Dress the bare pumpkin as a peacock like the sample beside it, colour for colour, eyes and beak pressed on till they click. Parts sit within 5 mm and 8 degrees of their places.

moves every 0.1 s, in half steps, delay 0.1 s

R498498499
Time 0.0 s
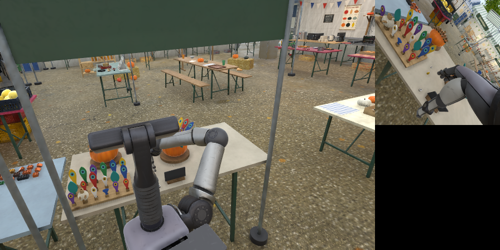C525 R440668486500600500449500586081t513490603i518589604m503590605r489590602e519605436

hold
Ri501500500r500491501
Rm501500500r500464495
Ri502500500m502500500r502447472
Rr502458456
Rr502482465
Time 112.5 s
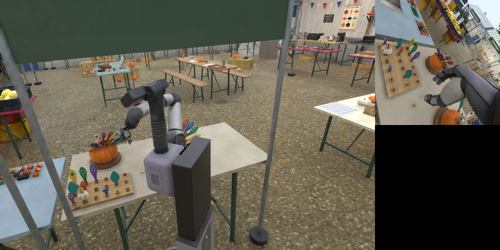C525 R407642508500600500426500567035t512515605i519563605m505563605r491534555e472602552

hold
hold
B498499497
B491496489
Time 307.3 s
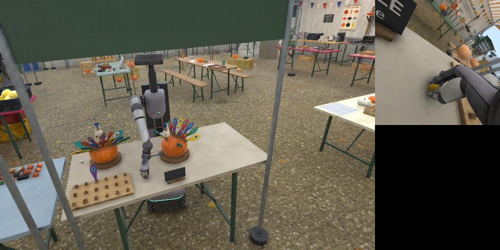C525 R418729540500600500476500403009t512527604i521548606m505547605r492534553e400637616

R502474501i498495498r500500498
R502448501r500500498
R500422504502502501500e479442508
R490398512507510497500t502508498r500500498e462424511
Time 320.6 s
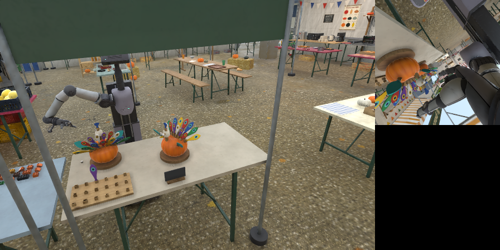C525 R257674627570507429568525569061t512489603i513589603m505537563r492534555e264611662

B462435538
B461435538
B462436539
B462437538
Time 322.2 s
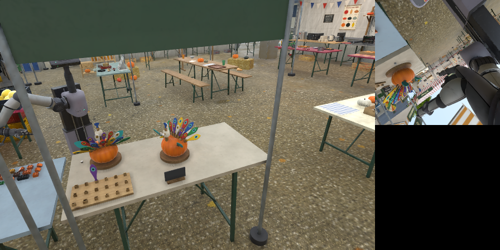C525 R193674601592507461536525590061t512489603i513589603m505537563r492534555e186611635

B485475515
B488480512
B490485509
B493489506
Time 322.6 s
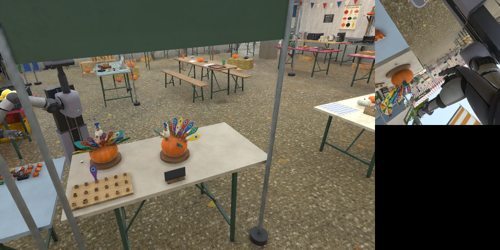C525 R187674596594507465532525591061t512489603i513589603m505537563r492534555e177611629

B496494504
hold
hold
hold
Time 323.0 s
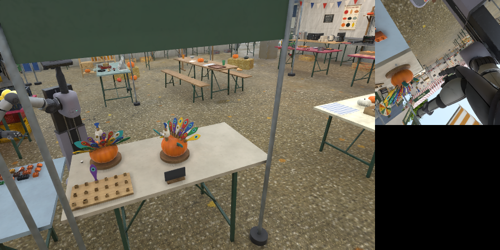C525 R187674595594507466531525592061t512489603i513589603m505537563r492534555e175611628

hold
hold
hold
hold
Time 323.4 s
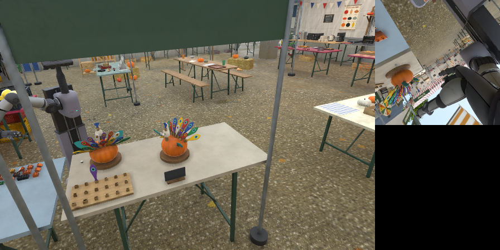C525 R186674595594507466531525592061t512489603i513589603m505537563r492534555e175611628

hold
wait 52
R504484500496498500500t500507501i500486502
R509474496491496499500t500511501i500482502
R520470491479492499500t500513501i500484501
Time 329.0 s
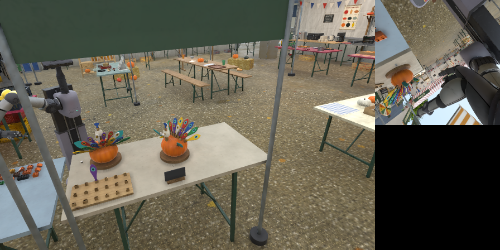C525 R187672595594506466531526591053t513494604i513581605m505537563r492534555e176610629

R530480486468488499500t500512500i500488500
R543496477454484497500t500512500i500489500
R551512471444478495500t500512500i500495500
R559520466435476494500t500506500
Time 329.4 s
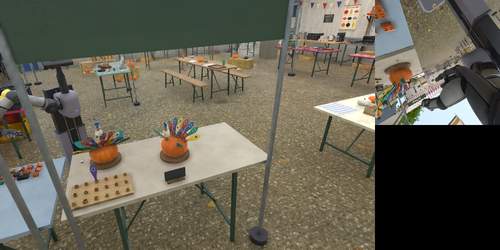C525 R192670592596499473524544586029t513509605i513564605m505537563r492534555e177608629

R564524467430474494500i500495499m500500499e514512485
R565526468429472493500i500497500e521514482
R567528469429472493500t500501500i499500500
R569530470429470493500t500505500i500497500
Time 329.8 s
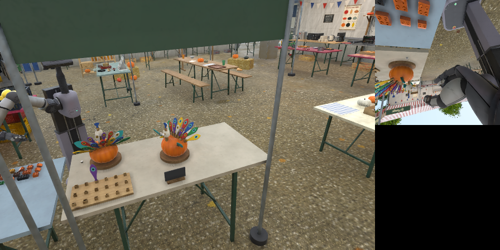C525 R203674587599487493514575564023t513513605i513561605m505537562r492534555e179610627

R568528472430470491500t500503500i499500500m500500501
R568528475430470491500t500503500i500497500m500500501
R571528478428470490500t500501500i500501500
R571530481431468489500
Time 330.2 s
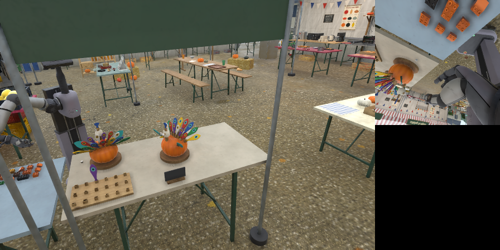C525 R215679583597484517510595529019t513517605i513560605m505537562r492534555e180613625

R572530484431466489500
R572532487431466489500
R573532489431466489500
R574532492432466488500
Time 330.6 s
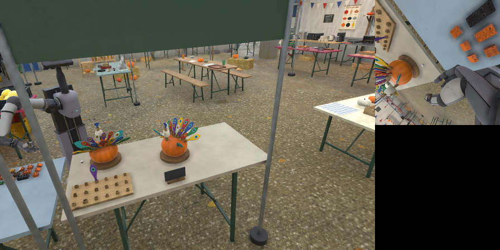C525 R227685580590490542515598491019t513517605i513561605m505537563r492534555e180618622

R573534494432466488500
R574534495432466488500
R575536498434464489500
R574536499434464489500
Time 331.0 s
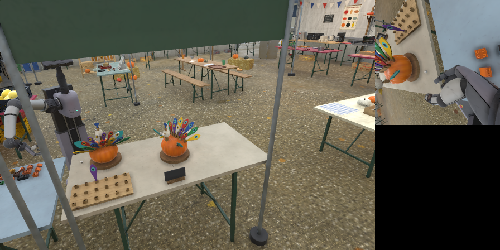C525 R238691580580503560526588460019t513517605i513561605m505537563r492534555e182622620

R573536501434464489500
R574536502431464489500
R574536502431464489500
R576536503433464491500
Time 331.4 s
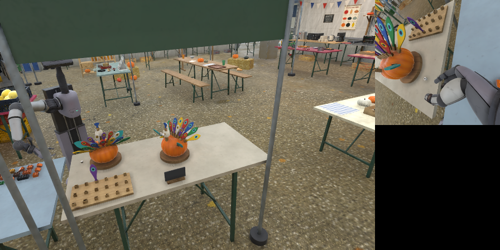C525 R252699580565528571545561435019t513517605i513561605m505537563r492534555e187628617

R575536505433464491500
R574536507433464491500
R573538508432464492500
R571542512436466493500
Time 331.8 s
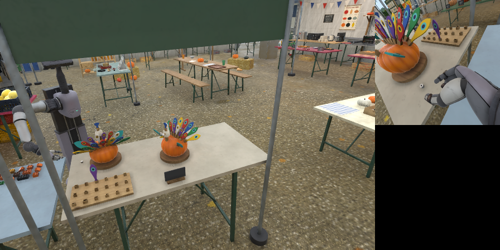C525 R264706580551553567563529428019t513517605i513561605m505537563r492534555e192633614

R570546516440470493500
R562548522454478494500
R551548528470486495500
R535540527483492497500
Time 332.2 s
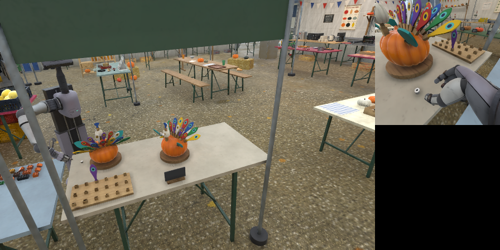C525 R276715582543572554576504435019t513517605i513561605m505537563r492534555e197639613

R523530524
R514518516
R507510511
R505506508
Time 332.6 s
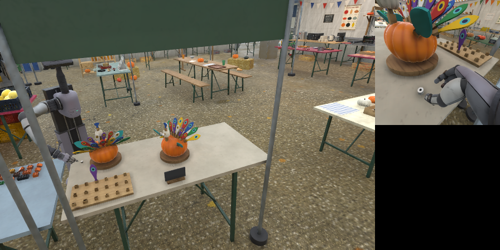C525 R280721585543574552577500437019t513517605i513561605m505537563r492534555e199643613

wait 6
R499498502
hold
hold
R504506509499500502500t500503500i500498500
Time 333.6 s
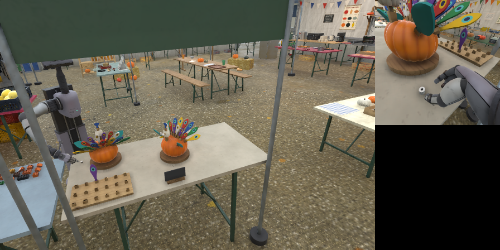C525 R280721586543574552577500437019t513517605i513561605m505537563r492534555e199643613

R511514516t500507499i500494499m500500498r500500499
R519526526t500502500i500499500m500500499r500500501
R522534528t500506499i500495499m500500499r500500499
R519532526t500498500i500501500m500500501r500500501
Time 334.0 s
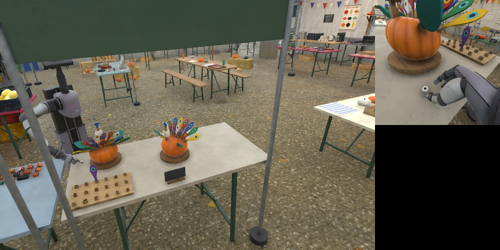C525 R283725589542575552578500437013t513522604i513558605m505537561r492534555e200645613

R515526521
Ri500502501
hold
hold
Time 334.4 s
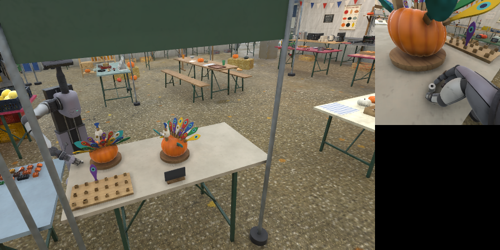C525 R285729592542575552577500437016t513520604i513559606m505537562r492534556e201648613

hold
R502500504t500504500i500495500
R504500505i500494500
Rt500504500i500494500
Rt500504500i500494500
Ri501494500
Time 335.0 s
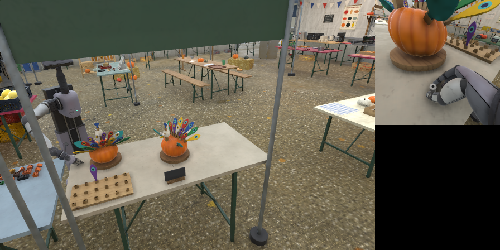C525 R285729592542575552577500437009t513524604i513553606m505537562r492534556e202648613

Rt500503500i501494500
Rt500501500i500497499r500500499
Rt500505498i500494497m500500499
Rt501510497i502490496m500500497r500500497
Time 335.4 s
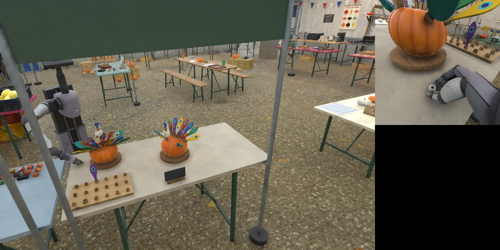C525 R285729592542574552577500437006t513525605i513549606m505537562r492534556e202648613

hold
Ri501491497m500500497r500500498
Rm500500497r500500498
Rr500500498
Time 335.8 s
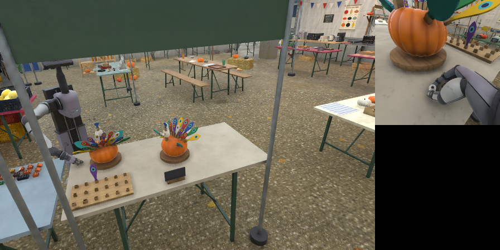C525 R285729592542575552577500437005t513525604i513548605m505537559r492534553e202648613

hold
Rm500500497r500500498
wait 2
Rt501510497m500500498r500501498
R501492503497500501500
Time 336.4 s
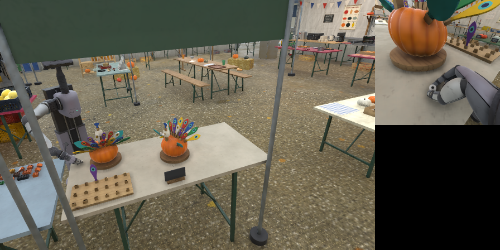C525 R285729592542575552577500437005t513525604i513548605m505537555r492534550e202648613

R500484504492500505500
R500482507485500512500
R500484512476500520500m500501499r500501499
R502490515465500530500
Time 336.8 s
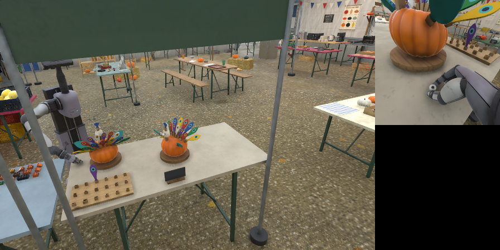C525 R285728592540577549577500437004t513526604i513549605m506537553r492535548e201646613

R502492520456500536500
R502494523450500542500
R501494524446500544500
R501496524442500546500e599422539
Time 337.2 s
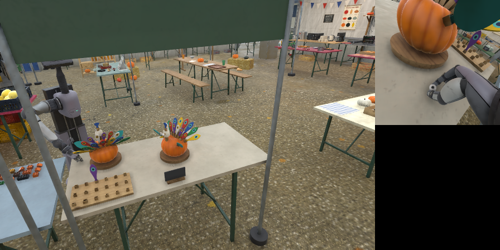C525 R285727595523593529577500437005t513526604i513549605m506538553r492536547e207634614

R499496523442500546500e613432553
R499498523442500546500e625442567
R499498523442500546500e635456583
R501500524442500546500e635476593
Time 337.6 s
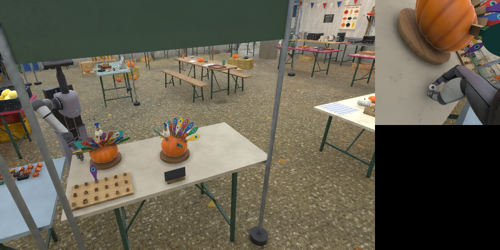C525 R284727598493599491577500437005t513526604i513549605m506538553r492536547e231620626

R501500524442500546500e628494600
R501502524449500543500e609512593
R501502522454500539500
R500504519464500531500
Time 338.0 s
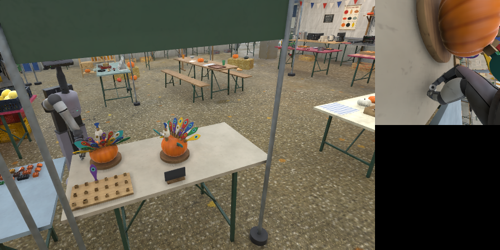C525 R283727600470588463577500437005t513526604i513549605m506538553r492536547e247620638

R500504514471500524500
R498508511480500516500
R500510507486500510500
R500510504
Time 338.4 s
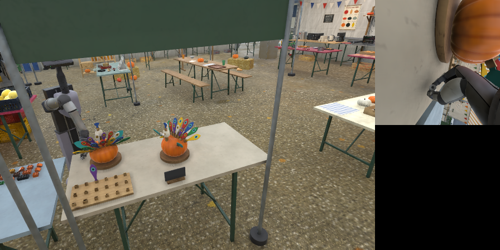C525 R283728602456573447577500437005t513526604i513549605m506538553r492536547e257625648

R501508503
hold
hold
hold
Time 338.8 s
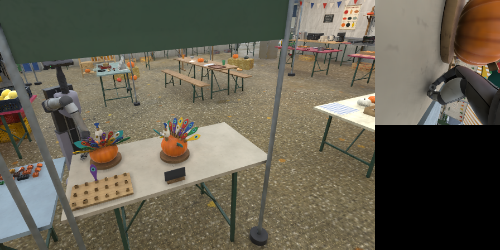C525 R283729602455571445577500437005t513526604i513549605m506538553r492536547e258627648

R499502502t501507498i501493498
Rt500502499i500498499
R499502502t500499500i500501500
Rt500498500i500502500
Rt500497500i500503500
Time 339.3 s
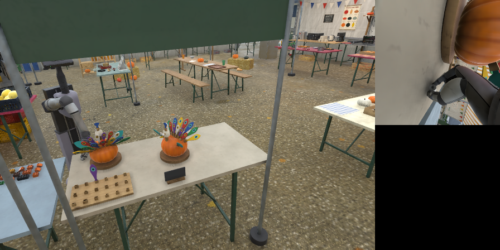C525 R283730602455571446577500437007t513525604i513550605m506538553r492536547e258627648

Rt500496500i499504500
R500496500505500496500t500495500i499508500m500499504r500499504
R498494499510500492500t500497501m500499503r500498505
R497492498521500482500m500499506r500498505
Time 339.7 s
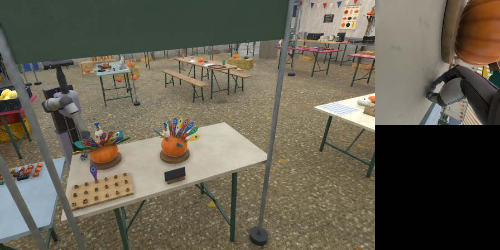C525 R283730602456572447577500437014t513520604i512556605m506537555r492535549e257626647

R495492497529500476500m500500504r500499504
R493492496542500467500m500500504r500500503
R493494493550500458500m500501503
R491494492556500453500m500500502
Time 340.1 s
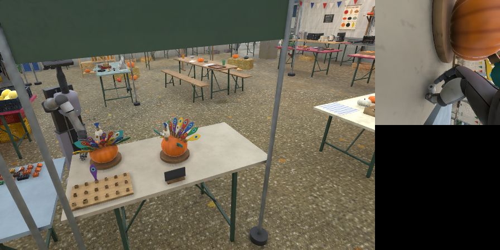C525 R282729602468587462577500437016t513519605i512559605m506537560r492534555e247620638

R489496491559500452500m500500502e355504392
R489496491559498452500
R489498491559498452500
R489498491560500450500
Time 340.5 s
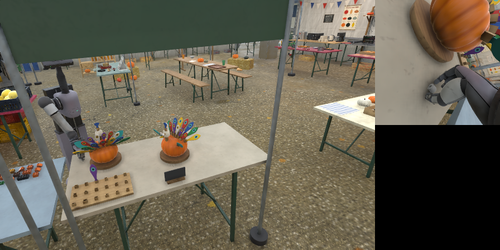C525 R282729601492599491577500437016t513519605i512559605m506537562r492534555e229621624

R489500491560500450500
R489500491559500452500
R489502491555500454500
R489502491548500462500
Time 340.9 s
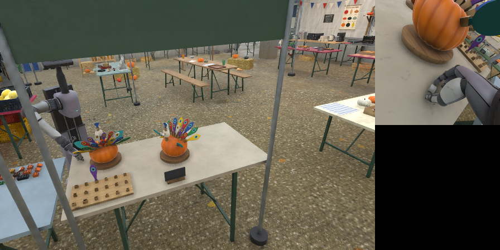C525 R281729601524592530578500437016t513519605i512559605m506537562r492534555e199639613

R491502492539500468500
R494502494529500476500
R498502496518502483500
hold
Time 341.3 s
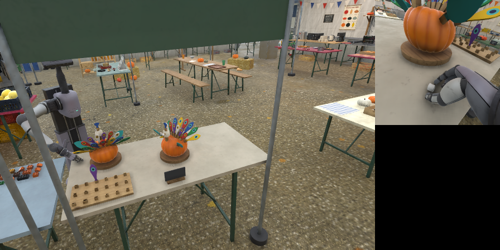C525 R280729600540577550578500437016t513519605i512559605m506537562r492534555e191650613

R501500503505500496500
R501500503
R501500503500500500500
Rt500500499
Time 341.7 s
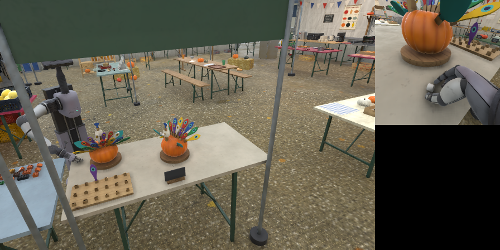C525 R280729600542574552578500437016t513519605i512559605m506537562r492534555e191651613

hold
hold
R502498504t499504500i500495500
R503498507
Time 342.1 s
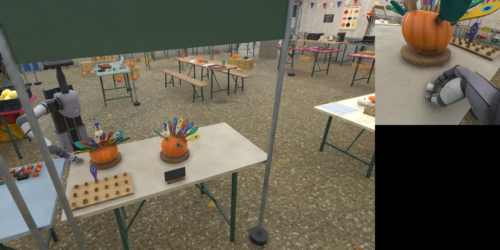C525 R280729600542575552578500437015t513520604i512558606m506537562r492534555e191651613

Ri501494500
R502498504t500504500i501494500
Ri500494500
Rt500503500i500494500
